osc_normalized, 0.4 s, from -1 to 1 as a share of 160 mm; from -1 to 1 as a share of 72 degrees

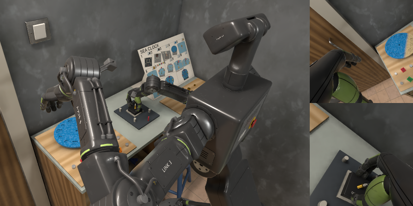R 504 -92 46, 1 -1 -100, 99 -10 1, 38, tips 13 18 125, 24 70 126, 6 73 126, -10 42 56, -22 42 51. L 334 386 382, 0 0 -100, -100 0 0, 96, tips 15 12 123, 21 -106 124, 4 -106 125, -13 -107 122, -28 -104 102. Base. Camera -164 679 864, 45 -65 -61, -77 -63 9

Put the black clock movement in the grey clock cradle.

[-0.001, 0.000, -0.017, 0.000, 0.000, 0.000, 0.50, 0.000, 0.000, 0.000, 0.000, 0.000, 0.000, 0.000, 0.000, 0.000, 0.000, 0.000, 0.000, 0.000, 0.000, 0.000, 0.000, 0.000, 0.000, 0.000, 0.000, 0.000, -1.00, 0.000, 0.000, 0.000, 0.000, 0.000, 0.000, 0.000, 0.000, 0.000, 0.000, 0.000, 0.000, 0.000, 0.000, 0.000, 0.000, 0.000, 0.000]
